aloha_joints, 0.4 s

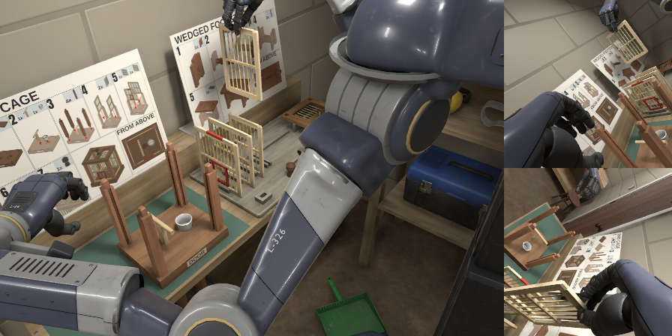R joints 34 63 -31 96 69 -101 -51, 530 -173 444, 42 -4 -91, 19 98 4, 1, tips 15 39 124, 24 54 126, 6 55 125, -9 40 59, -20 37 55. L joints 67 57 -53 57 114 -90 -82, 519 355 307, 25 -52 -82, -37 73 -57, 34, tips 15 -22 124, 21 -71 126, 4 -71 126, -13 -72 122, -28 -74 109. Torso joints 755. Base. Camera -2 604 751, 44 -66 -61, -85 -52 -5
[1.169, 0.987, -0.921, 0.999, 1.991, -1.579, -1.439, 0.36, 0.015, -0.022, 0.124, 0.021, -0.071, 0.126, 0.004, -0.071, 0.126, -0.013, -0.072, 0.122, -0.028, -0.074, 0.109, 0.601, 1.103, -0.541, 1.677, 1.209, -1.754, -0.884, 0.01, 0.015, 0.039, 0.124, 0.024, 0.054, 0.126, 0.006, 0.055, 0.125, -0.009, 0.040, 0.059, -0.020, 0.037, 0.055, 0.755, 0.000, 0.000, 0.000]

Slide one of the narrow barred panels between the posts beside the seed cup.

[1.172, 0.988, -0.921, 1.004, 1.988, -1.578, -1.439, 0.36, 0.015, -0.022, 0.124, 0.021, -0.071, 0.126, 0.004, -0.072, 0.126, -0.013, -0.072, 0.122, -0.028, -0.074, 0.109, 0.360, 1.130, -0.644, 1.697, 1.049, -1.643, -0.644, 0.01, 0.017, 0.058, 0.117, 0.022, 0.044, 0.121, 0.005, 0.045, 0.120, -0.010, 0.041, 0.058, -0.019, 0.037, 0.055, 0.755, 0.000, 0.000, 0.000]
